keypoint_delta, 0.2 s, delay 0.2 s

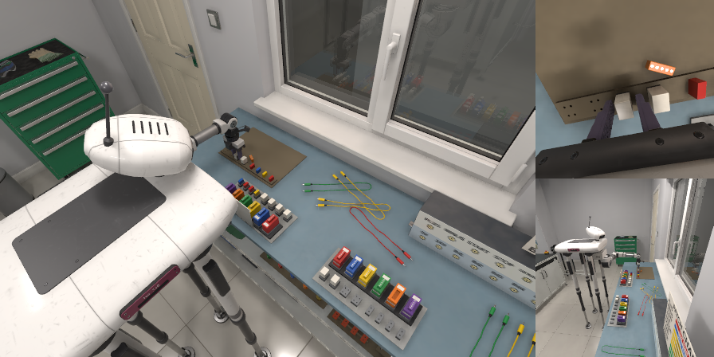R -272 1088 1139, 0 100 1, 73 0 -69, 36. Base. Camera 1127, -8 75 66, 99 10 0

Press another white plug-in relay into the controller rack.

R500500500524500477476500523 B500500500
